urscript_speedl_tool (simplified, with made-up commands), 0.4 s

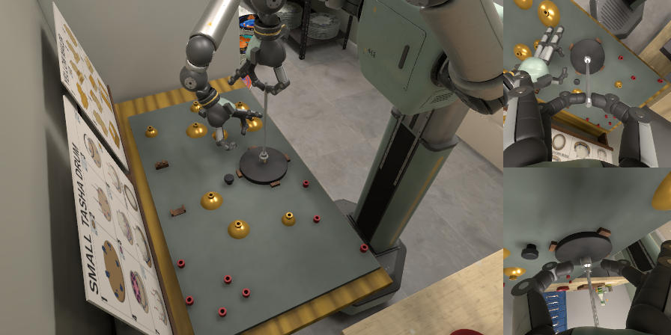R -35 713 763, 53 83 -19, 50 -12 86, 37, tips 0 -28 129, 23 103 129, 0 27 131, -23 102 129. L 34 501 718, 0 100 0, 80 0 -60, 2, tips 0 12 129, 23 -89 140, 0 -8 130, -23 -92 138. Base. Camera 1680, 0 74 67, 100 0 0

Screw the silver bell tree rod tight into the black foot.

right: speedl(in_tool([0.000, 0.000, 0.000, 0.00, 0.00, 0.00]), a=5)
right: rq_move(179)
right: set_thumb([0.000, 0.000, 0.000])
right: set_index([0.000, 0.000, 0.000])
right: set_middle([0.000, 0.000, 0.000])
right: set_ring([0.000, 0.000, 0.000])
left: speedl(in_tool([0.002, -0.001, -0.001, 0.01, 0.00, 2.06]), a=5)
left: rq_move(255)
left: set_thumb([0.000, 0.000, 0.000])
left: set_index([0.000, 0.003, 0.002])
left: set_middle([0.000, 0.000, 0.000])
left: set_ring([0.000, 0.006, 0.003])
set_base([0.000, 0.000, 0.000])
